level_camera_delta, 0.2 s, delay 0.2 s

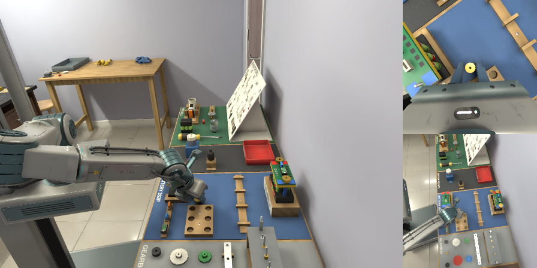R -51 603 679, 26 88 40, 84 0 -54, 29. Base. Camera 623, -3 48 88, 100 6 0

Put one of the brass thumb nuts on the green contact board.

R500500500499500500488 B500500500
